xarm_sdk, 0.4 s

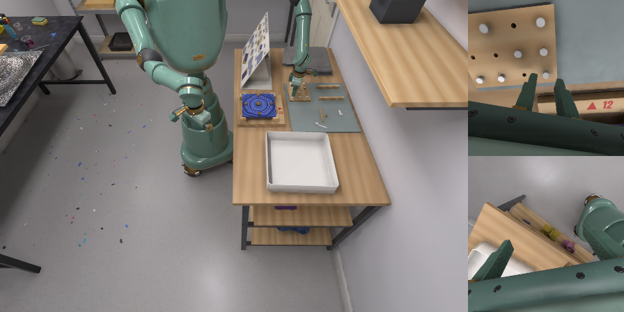R 598 -153 1058, 0 0 -100, -89 -45 0, 110. L 365 464 863, -1 0 -100, 74 -67 -1, 28. Base. Camera 1249 -270 1797, -54 22 -82, 39 92 -2
right.set_servo_cartesian([598.4, -153.1, 1058.3, -180.0, -0.3, -63.3])
right.set_gripper_position(850)
left.set_servo_cartesian([365.1, 463.5, 863.1, -179.5, 0.6, 47.9])
left.set_gripper_position(218)
base.move(0.0, 0.0, 0.0)

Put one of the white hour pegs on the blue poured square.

right.set_servo_cartesian([598.4, -153.1, 1058.3, -180.0, -0.3, -63.4])
left.set_servo_cartesian([365.0, 463.3, 838.7, -179.4, 0.6, 47.8])
left.set_gripper_position(199)
base.move(0.0, 0.1, 0.0)
